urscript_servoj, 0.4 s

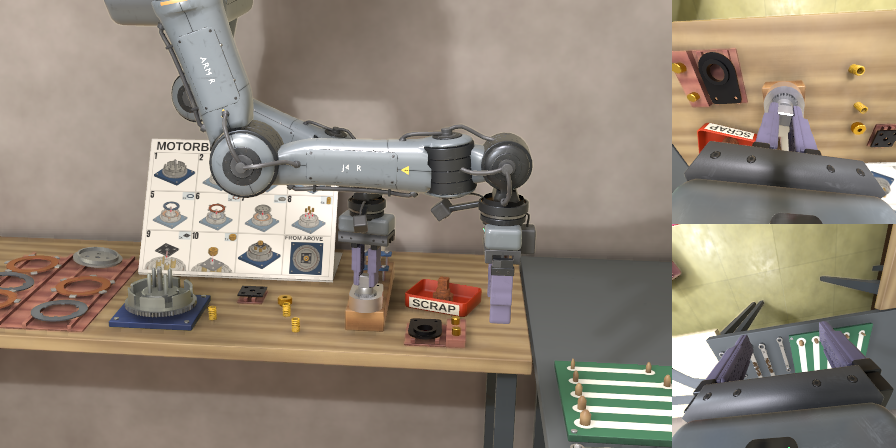R joints 12 0 0 83 0 -96 0, 505 -243 217, 0 0 -100, 0 100 0, 94. L joints -19 8 -17 98 -7 -77 102, 281 166 97, 0 0 -100, -97 23 0, 18. Torso joints 752. Base. Camera 425 -1711 775, -10 95 -29, 99 11 0
servoj([0.2141, -0.0009, -0.0075, 1.4568, 0.0048, -1.6711, 0.0029]) # right
rq_move(0) # right
servoj([-0.3375, 0.1346, -0.2975, 1.7079, -0.1196, -1.3450, 1.7754]) # left
rq_move(205) # left
set_torso([0.752])
set_base([0.000, 0.000, 0.0000])

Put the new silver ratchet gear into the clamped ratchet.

servoj([0.2144, -0.0004, -0.0067, 1.4577, 0.0046, -1.6723, 0.0023]) # right
servoj([-0.3271, 0.1348, -0.3046, 1.6698, -0.1118, -1.3155, 1.7743]) # left
rq_move(254) # left
